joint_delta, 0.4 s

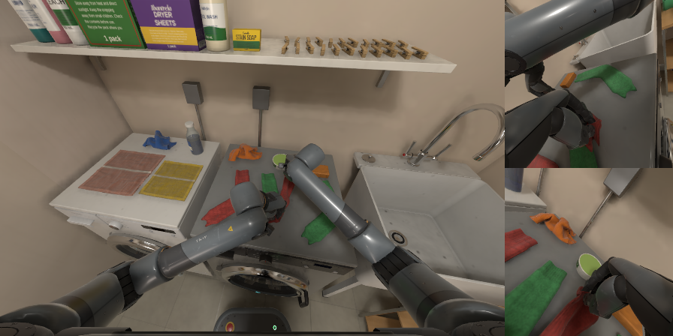R joints 26 29 -31 97 16 -72 39, 637 -163 924, 1 1 -100, 100 2 1, 0, tips 17 45 120, 24 57 124, 6 56 124, -13 52 121. L joints 22 23 -56 120 20 -74 21, 426 -75 924, 0 0 -100, -63 77 0, 0, tips 18 -46 120, 25 -59 125, 6 -56 124, -13 -51 121. Torso joints 721. Base. Head 0 46. Camera 131 0 1478, 70 0 -72, 0 -100 0

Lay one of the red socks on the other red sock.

R544449463459468485534501t504523488i498482492m500491496r500501500 L470570552545552513460500t503477488i498522491m500509496r500500500 B500500500
